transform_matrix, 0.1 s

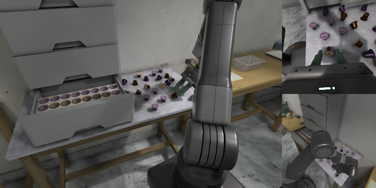R 456 -221 42, 14 69 -71, 98 -21 0, 45. Base. Camera -117 287 536, 74 -37 -57, -45 -89 -1
matrix: 0.150 0.978 0.144 0.456 0.692 -0.208 0.692 -0.221 0.706 -0.005 -0.708 0.042; gripper: 0.045
base: 0.000 0.000 0.000

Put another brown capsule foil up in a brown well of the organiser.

matrix: 0.152 0.977 0.147 0.456 0.692 -0.211 0.691 -0.221 0.706 -0.004 -0.708 0.028
